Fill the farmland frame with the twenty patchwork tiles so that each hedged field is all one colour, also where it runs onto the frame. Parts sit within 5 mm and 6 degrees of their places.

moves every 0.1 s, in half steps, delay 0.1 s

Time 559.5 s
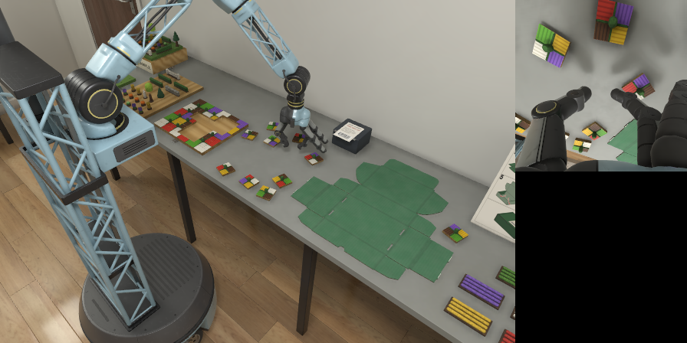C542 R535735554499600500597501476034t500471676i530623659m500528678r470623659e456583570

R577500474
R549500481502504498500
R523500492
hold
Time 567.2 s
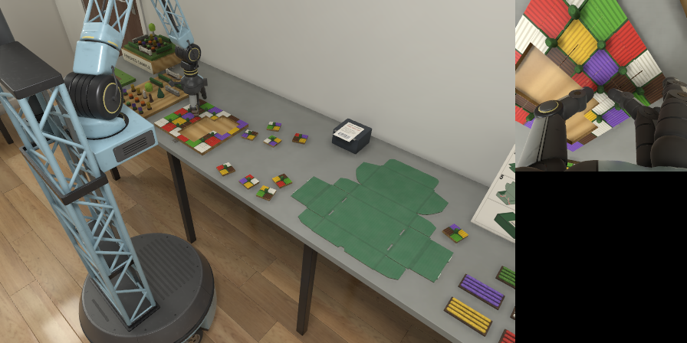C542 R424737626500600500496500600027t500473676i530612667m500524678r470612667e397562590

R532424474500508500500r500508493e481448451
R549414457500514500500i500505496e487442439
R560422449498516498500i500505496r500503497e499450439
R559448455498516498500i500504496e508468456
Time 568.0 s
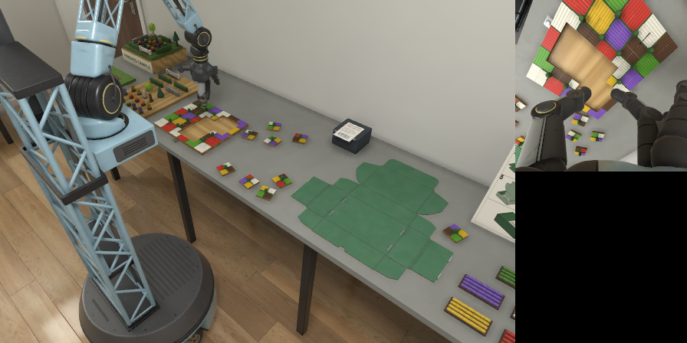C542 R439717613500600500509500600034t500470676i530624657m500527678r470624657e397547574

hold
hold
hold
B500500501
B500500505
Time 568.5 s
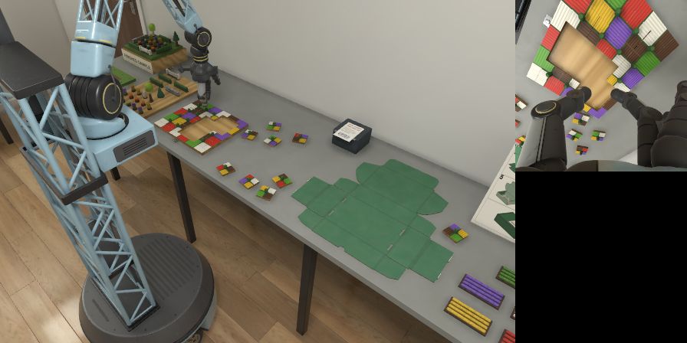C542 R439717613501600500510500599034t500470676i530624657m500527678r470624657e397547574

B500500512
R500500500 B500500520
B500500527
R498500500 B500500533
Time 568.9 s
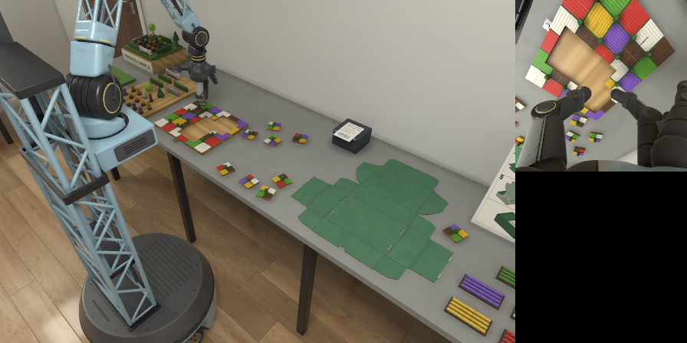C542 R435717616501600500507500600034t500470676i530624657m500527678r470624657e394547575

B500500539
B500500544
B500500550
B500500556
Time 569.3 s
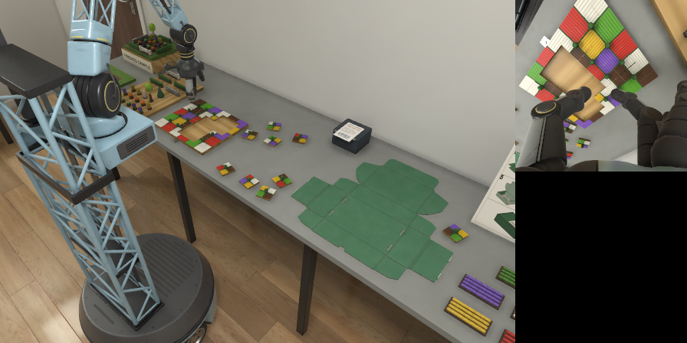C542 R421717623501600500496500600034t500470676i530624657m500527678r470624657e385548578

R498500500 B500500561
B500500565
B500500569
B500500573
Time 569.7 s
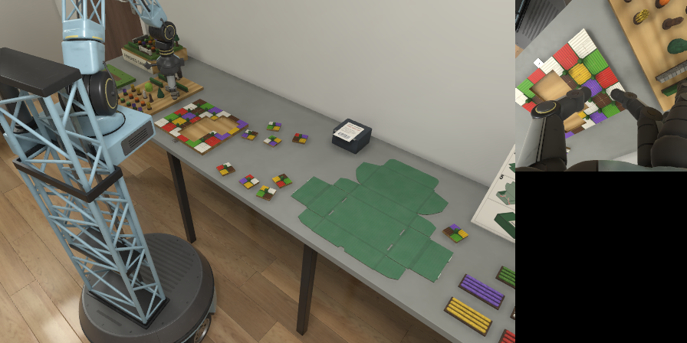C542 R398717631501600500479500598034t500470676i530625657m500527678r470624657e369548580

B500500576
B500500579
B500500581
B500500583
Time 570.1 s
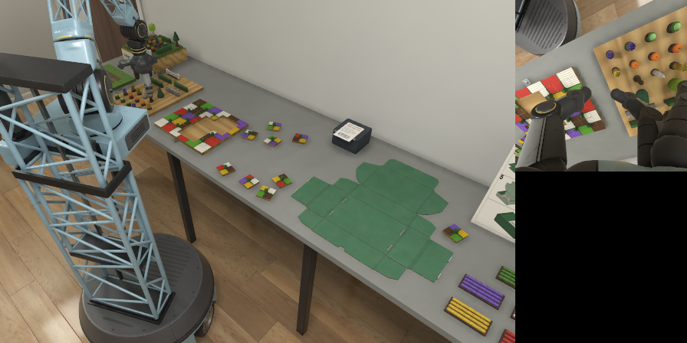C542 R367717635501600500459500591034t500470676i530625657m500527678r470624657e350548579

R500500500500498500500 B500500584
B500500585
B500500584
B500500584
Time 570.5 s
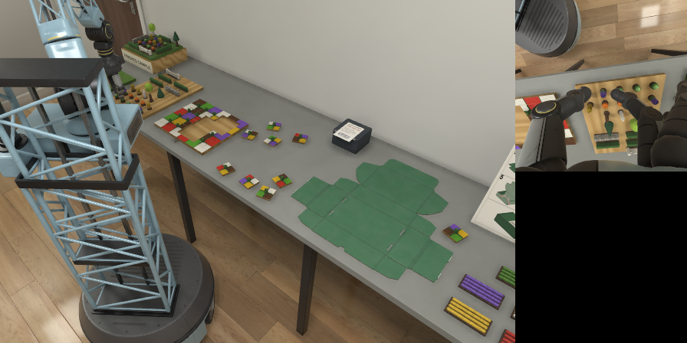C542 R332717631501600500437500578034t500470676i530625657m500527678r470624657e329548573

B500500583
B500500581
B500500579
B500500576
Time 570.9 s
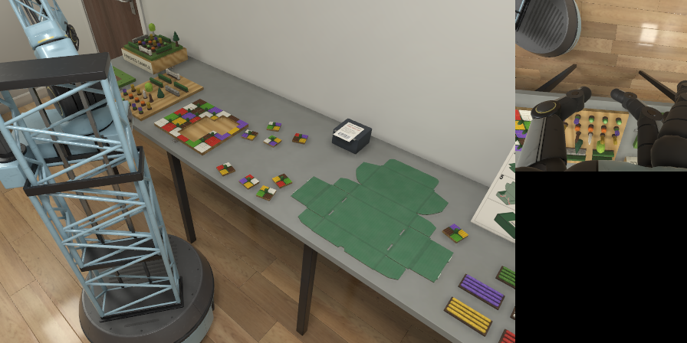C542 R303717622501600500422500563034t500470676i530625657m500527678r470624657e310548563

B500500573
B500500569
B500500566
B500500561
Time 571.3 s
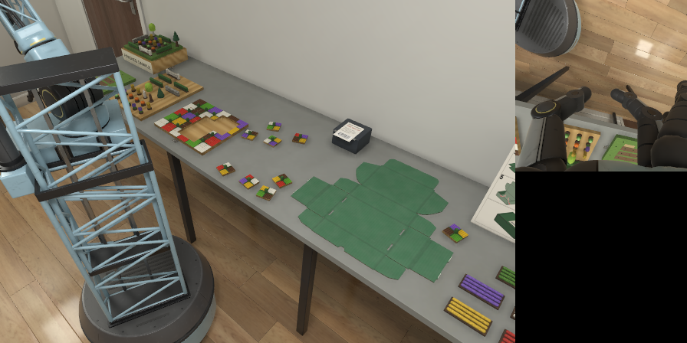C542 R273717603500600501410500543034t500470676i530625657m500527678r470624657e296548550

B500500556
B500500550
B500500545
B500500539
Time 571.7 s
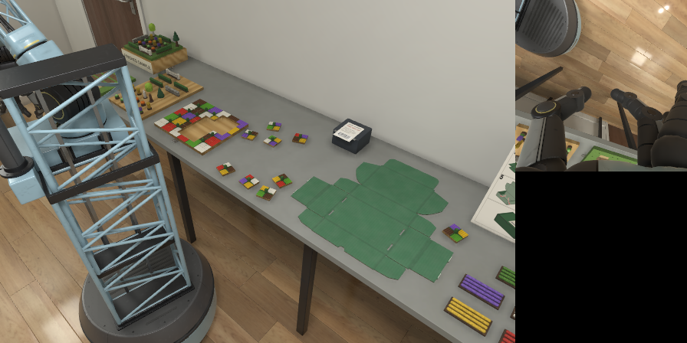C542 R256717587500600501404500527034t500470676i530625657m500527678r470624657e287548538

R502498502 B500500532
R502498502498502500500 B500500526
B500500519
R500500502 B500500513
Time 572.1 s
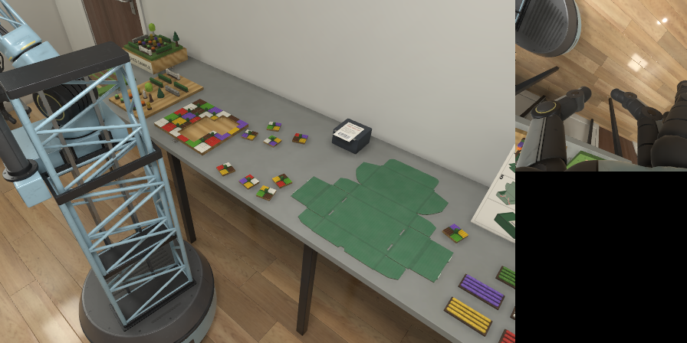C542 R247717576500600500402500518034t500470676i530625657m500527678r470624657e283548530

hold
hold
hold
B499500500
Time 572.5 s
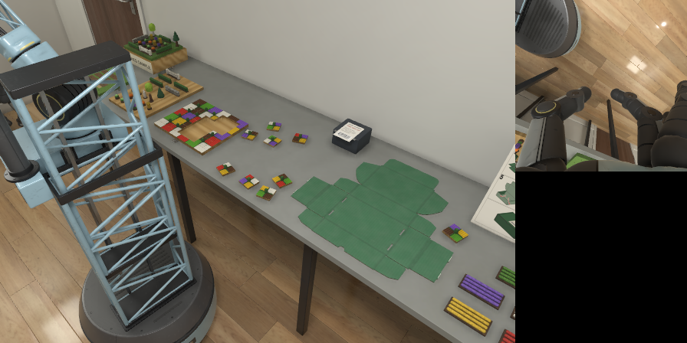C542 R245717573500600500401500516034t500470676i530625657m500527678r470624657e282548529

B494500500
B486500500
B478500499
B470500499
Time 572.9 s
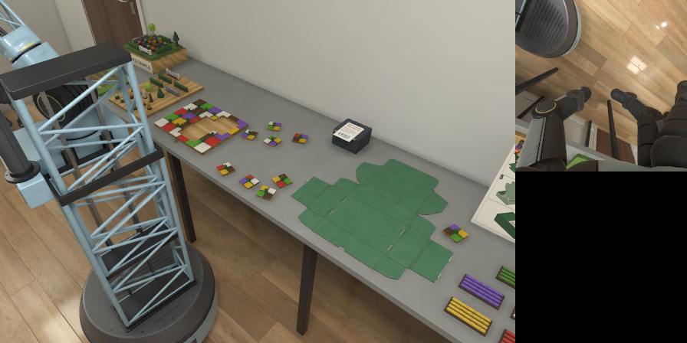C542 R246717572500600500401500516034t500470676i530625657m500527678r470624657e284548527

B462500499
B454500499
B448500499
B442500498
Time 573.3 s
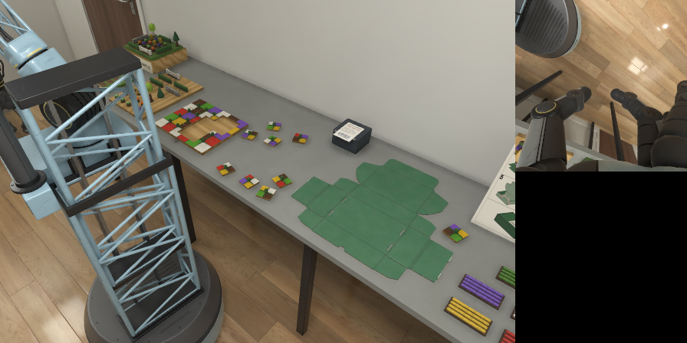C542 R257717561500600500401500517034t500470676i530625657m500527678r470624657e294548516

B437500498
B432500498
B429500498
B427500498
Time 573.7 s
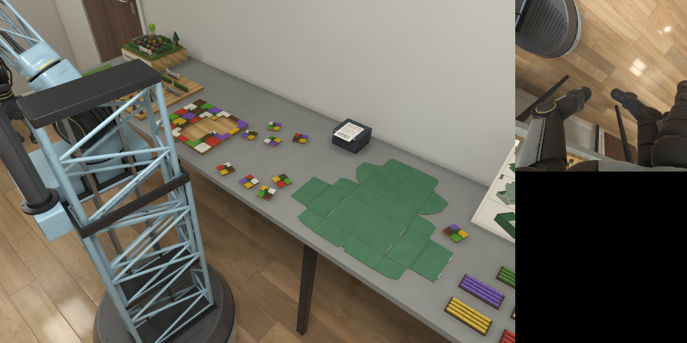C542 R272717545500600500401500517034t500470676i530625657m500527678r470624657e311548497

B425500498
B425500498
B425500497
B427500497
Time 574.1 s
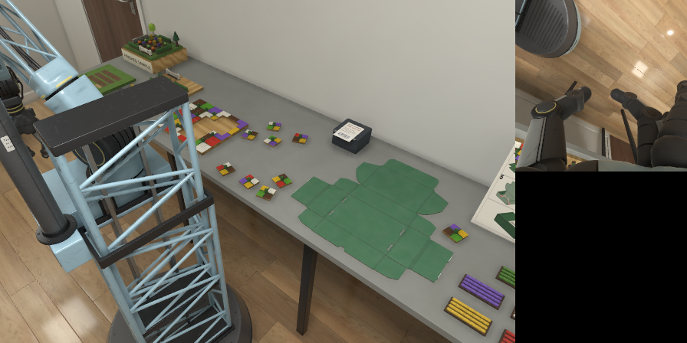C542 R295717519500600500402500518034t500470676i530625657m500527678r470624657e331548474

B429500498
B433500498
B437500498
B443500498
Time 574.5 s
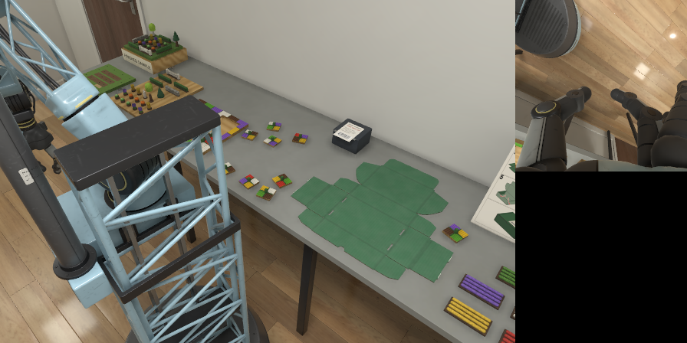C542 R315717498500600500402500518034t500470676i530625657m500527678r470624657e351548453

B448500499
B455500499
B462500499
B470500499
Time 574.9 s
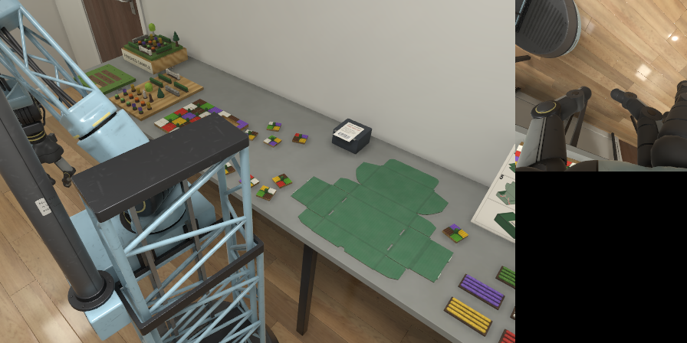C542 R328717483500600500402500518034t500470676i530625657m500527678r470624657e365548436

B478500499
B487500500
B495500499
B499500492
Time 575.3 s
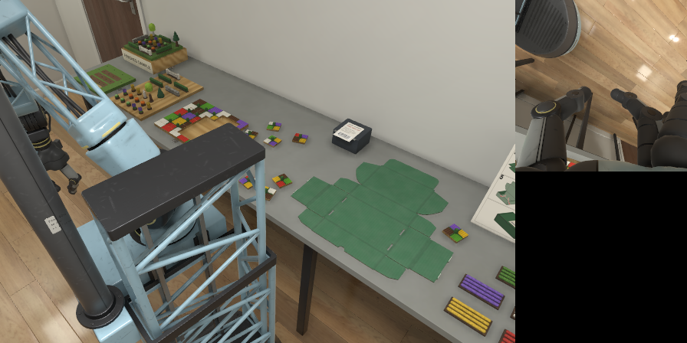C542 R336716474500600500402500519034t500470676i530625657m500527678r470624657e371548429

B500500478
R502500502 B500500463
B500500449
R503500504 B500500439
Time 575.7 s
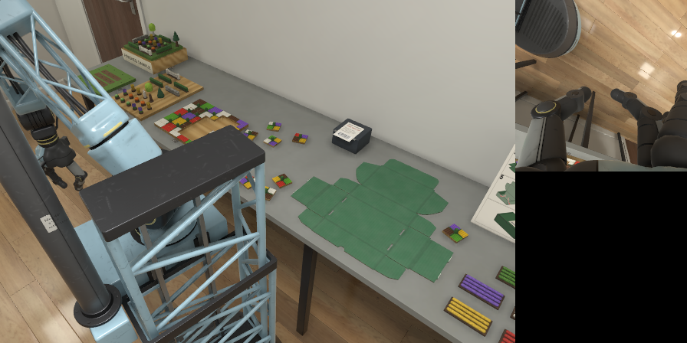C542 R341717480500600500403500524034t500470676i530625657m500527678r470624657e374548433

B500500432
B500500429
B500500430
B500500435
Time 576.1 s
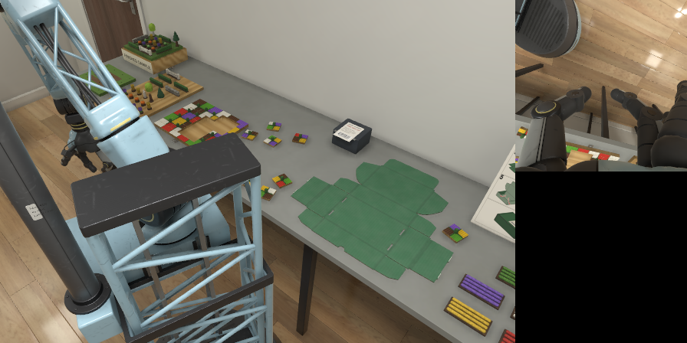C542 R360717500500600500409500542034t500470676i530625657m500527678r470624657e384548447

B500500443
B500500453
B500500467
R498500498 B500500482
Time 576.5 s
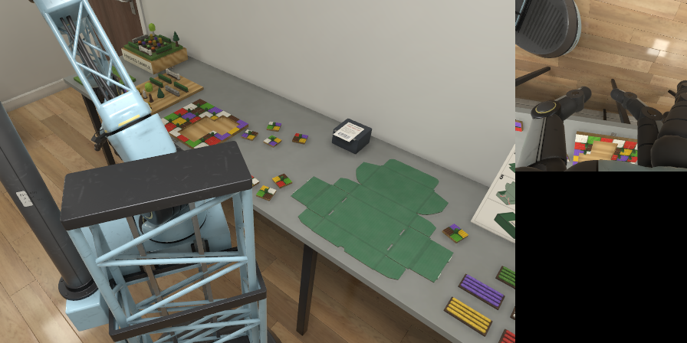C542 R381717514500600500418500557034t500470676i530625657m500527678r470624657e395548458

hold
hold
hold
R500500500
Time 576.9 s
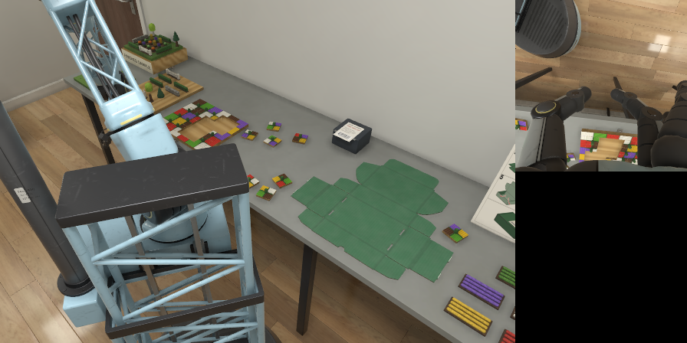C542 R384717516500600500419500559034t500470676i530625657m500527678r470624657e397548459

hold
hold
hold
R506500501500502500500
R517500503500506500500
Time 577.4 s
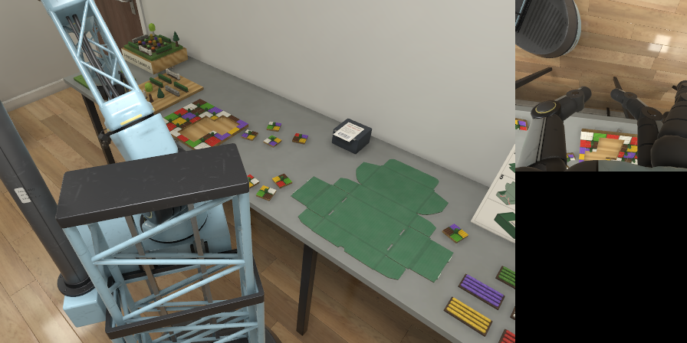C542 R384717516500600500419500559034t500470676i530625657m500527678r470624657e397548459

R542500509500518500500
R570500516500530500500
R600498523500540500500
R618498525500548500500
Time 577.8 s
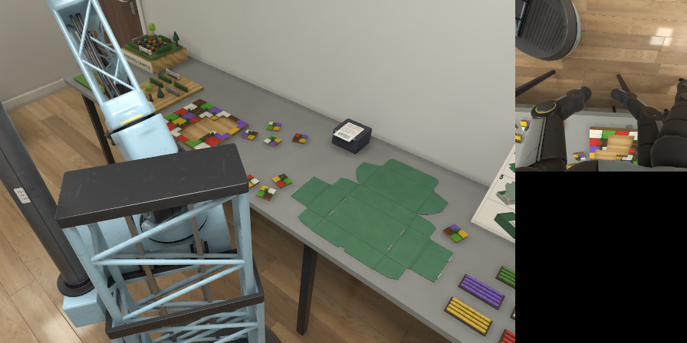C542 R392717518500600500427500568034t500470676i530625657m500527678r470624657e400547461

R629500528500554500500
R631500529500554500500e542502531
R631500527500554500500
R629502528500554498500
